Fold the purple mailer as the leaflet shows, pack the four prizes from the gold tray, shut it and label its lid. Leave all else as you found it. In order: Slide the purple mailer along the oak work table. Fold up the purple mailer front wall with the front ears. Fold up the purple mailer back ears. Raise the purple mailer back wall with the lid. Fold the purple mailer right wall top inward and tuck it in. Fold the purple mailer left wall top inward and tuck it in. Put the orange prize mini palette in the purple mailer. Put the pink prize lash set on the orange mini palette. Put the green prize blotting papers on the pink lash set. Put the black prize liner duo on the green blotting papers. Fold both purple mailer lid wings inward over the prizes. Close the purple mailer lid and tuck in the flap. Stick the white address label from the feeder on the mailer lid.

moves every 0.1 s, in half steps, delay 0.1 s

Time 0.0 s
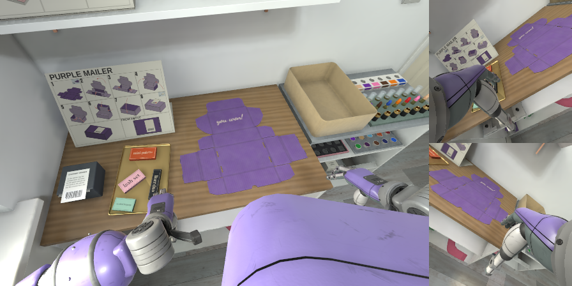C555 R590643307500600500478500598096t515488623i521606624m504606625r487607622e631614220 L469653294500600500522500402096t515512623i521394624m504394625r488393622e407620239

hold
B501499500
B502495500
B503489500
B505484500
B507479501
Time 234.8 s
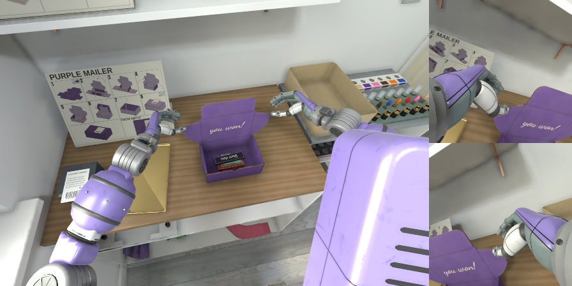C555 R549636382416552517509483598025t515527625i521566626m504567625r487568622e641632300 L474636366570552549548517414031t515477624i521430625m504430625r487430622e426627252

R461524493503500501500t500505500i500492499m500495500r500495500 L539526507t500497500i500505500m500505500r500506500
R475516494t500505500i500493500m500495500r500495500 L526516505t499497500i500505500m500505500r500506500
R484510496500500500500t500505500i500495500m500495500r500495500 L516510504t499497500i500505500m500505500r500506500
R492506498t500505500i500494500m500494500r500495500 L508504502t500496500i500505500m500505500r500506500
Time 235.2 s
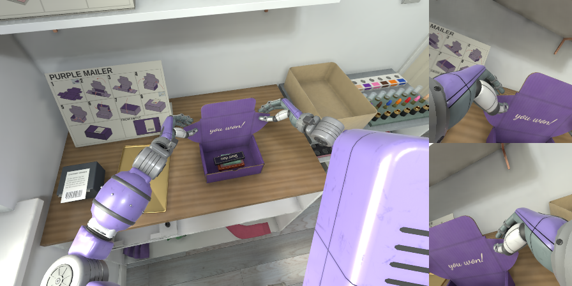C555 R543640381416551517509482598012t515533625i521558626m504562626r487563622e638636302 L480640368570552550549517414022t515473624i521436625m504436625r487436622e428631255

Rt500506500i500494500m500494500r500495500 Lt500496500i500505500m500505500r500506500
Rt500506500m500494500r500495500 L502502499t500496500i500506500m500505500r500506500
Rt500501499m500494499r500495500 Lt500496500i500506500m500505500r500506500
Rt501507497i499493497m500499499r500492500 Lt500496500i500506500m500505500r500506500
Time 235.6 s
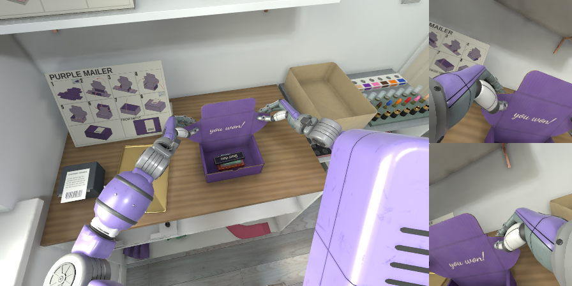C555 R542641381416551517509482598002t515537626i521554627m504554626r487556622e637636302 L482641368570552550549517414010t515468624i521443626m504443625r487444622e429632255

Rt502517493i499488495m501498498r500492500 Lt500496500i500506500m500505500r500501499
Rt503527489i499486494m501496497 Lt500496500m500504500
Rt503528488i499486494m501495497r501495497 Lt500496500
Rr502493497 Lt500496499i500505498m500501499r500501500
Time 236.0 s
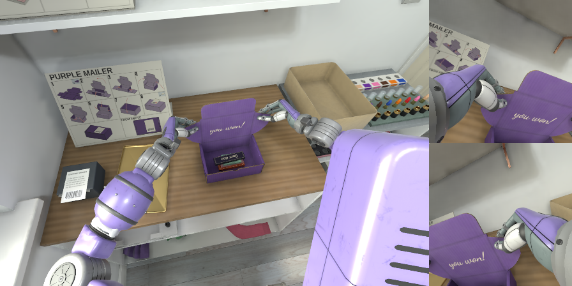C555 R541641381416552517509482598000t515538624i522551626m504552624r487551623e637636302 L482641368570552550549517414002t515465624i521448626m504448626r487446621e429632255

Rt503526489i497485493 Lt501487495i499511496m500504498
Rr501494497 Lt502478491i498515494m501506497r501503499
Rr501494497 Lt503475489i498515493m501507496r501503499
Li498517493m501507497
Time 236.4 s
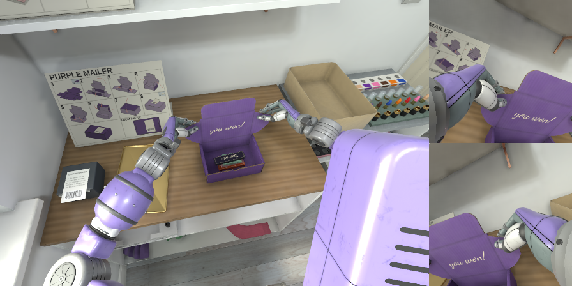C555 R541641381416551517509482598000t515539624i517551625m505552624r487550622e637636302 L482641368570552550549517414000t515463624i520450626m504450625r488448621e429632255

hold
R502500499497504499500 L497500499498496501500
R500500496495512499500 L500498496495488499500
R500500493491518501500 L503498494494484497500
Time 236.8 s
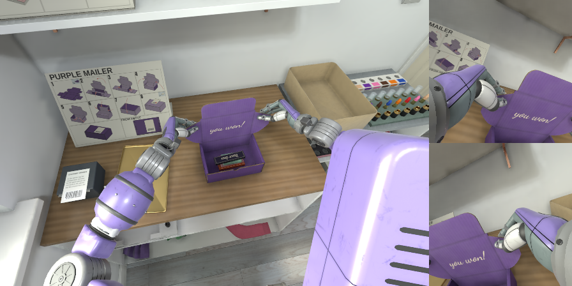C555 R541641380416552518511483598000t515539624i517551625m505552624r487550622e637637302 L482641368569553550550516415000t516464624i523451625m505451625r488450621e429632256

R500500493490520499500e493504504 L503498494494482497500i496514494m500505497
R499500491490520499500 L503498494494480497500
R498500492489520502500 L505498493493480495500e504502507
R498500492489520502500 L505498493493480495500t502474489r500503499
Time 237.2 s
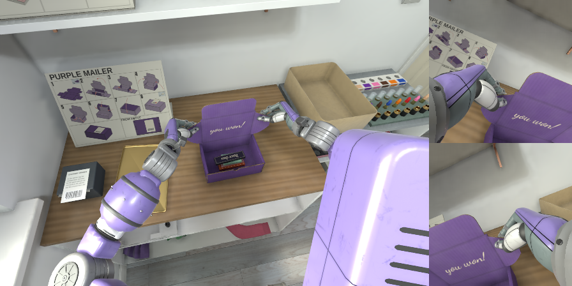C555 R542641379420554526525490596000t514539624i517551625m505552624r487552623e635638303 L482641367563554557562509422000t516464624i523452625m505450625r488448621e430634257

R498500492489518502500 L506500494493482495500
R496500493490518503500t503525489i502485494m500496499r501492496 L506500494492482493500
R495500491490520503500 L509500495493482492500
R495500491490520503500 L509500495494482494500t504475489r501505498
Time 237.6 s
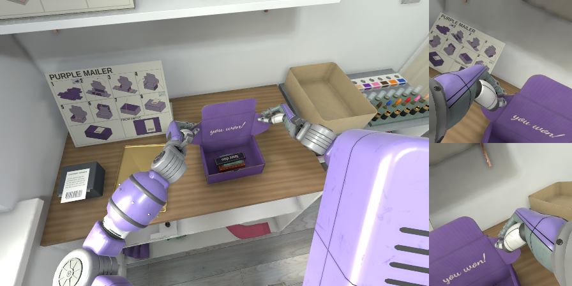C555 R541641378423554533537496593000t514539624i517551625m505552624r487552623e632639304 L483641366557555561572503430000t515464624i523452625m505450625r488448622e431634258

R493502492491518505500 L509500495493480492500
R493502492491518505500 L511500496495480491500
R492502491490518506500e478500513 L512500497495482491500
R491502492491518508500 L512500497495482491500
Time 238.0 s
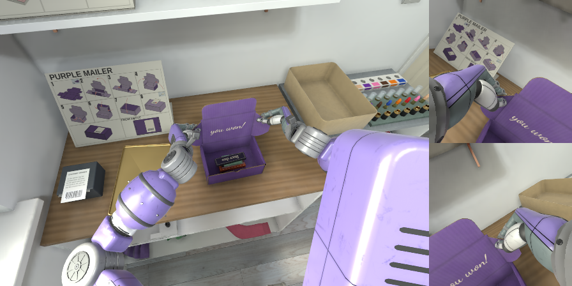C555 R541641377427555540550503587000t514538624i517551625m505552624r486551622e628641306 L483641365551555567581496441000t515464624i523452625m505450625r488448622e434636262

R489502493492518507500 L512500497497482490500
R489502493492518507500 L512500497497482490500e514498520
R487502494492518507500i502484493 L513502499497482490500
R487502494493518508500 L515500498498482489500
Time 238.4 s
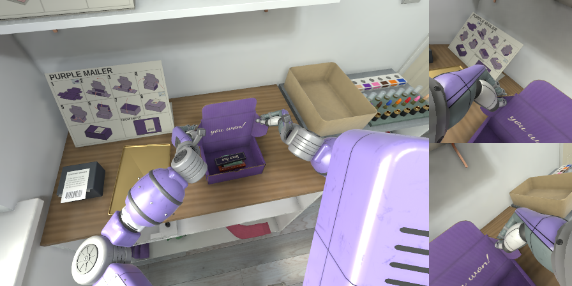C555 R540641376431554549563511577000t514538624i517551625m505551624r486550622e622642309 L484641364543554572589489455000t515464624i523453625m505450625r488448622e437636267

R487500494494518510500t502526489i501486494 L515500498498482489500
R486500492494518510500t501526489i496492497r502494497 L516500500498482489500
R484500493494518510500i495494497m499498498 L516502500500482488500
R484502496496518509500t502527488i496492496 L517502502500484488500t505474489r500505497
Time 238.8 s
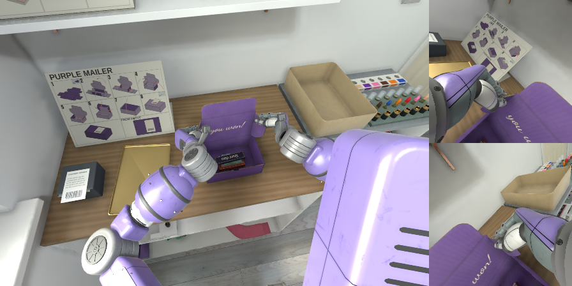C555 R539641375436552556573518566000t515538625i523551626m505552624r487551622e616644311 L486641363536552578593482469000t515464624i523452625m505450625r488449621e442638271

R485500495496516509500t503525489i498487495m500496498 L517502502501484490500
R485502495497516511500e470502508 L517502502501482490500
R484502496498518513500e470502508 L517502502503484489500
R482502497498518513500 L518502503503484489500
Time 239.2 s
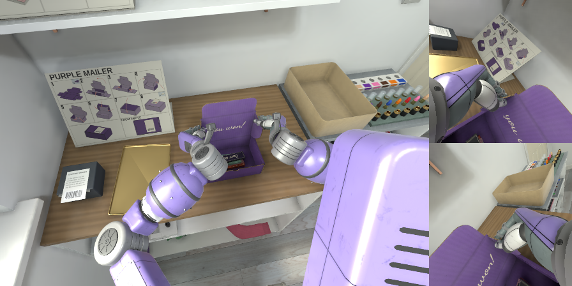C555 R539641374441550563579523556000t514539624i522552626m504553624r487552622e611644312 L487641363529550582595477481000t515464624i523452625m505449625r487449620e445639274

R479500496498516513500 L518504503503484489500
R481500495500512512500i497489495r502491496 L520502502503488489500
L517502502502496492500
hold
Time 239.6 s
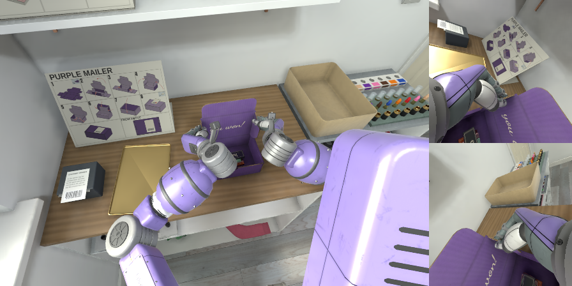C555 R538641374448546572585529544000t514538624i521552626m504554625r487554623e605645313 L488641364519546586596471494000t514465624i523453625m505448625r487447621e450641278

Rt504525489i499487494r502490495 L514502504
hold
R489502493501496506500t505529487i499484493m500492497 L515504498502504496500t507469486i496514493m500509496r502508496
R491506480505498509500t505530486m500492496 L517508485507504496500t507468485i496515493m500510496e495506491
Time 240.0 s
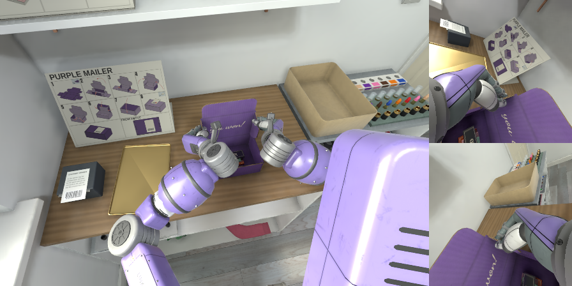C555 R538641374448546572585529543000t514538624i521552626m504555625r488554622e605646313 L488641363519546587596471495000t514464624i523452625m505448625r487447621e450641278

R494510469508498509500r501490495 L520512475509502495500e495518487
R494514466508498509500t506530486m501491496 L520512470510502494500t508468485i498515493r501507496e503534485
R494518466506498510500e502538480 L520516470510502494500e507548480
R493522467506496510500e498550473 L519520473510502494500i499513494m500511495e510550478
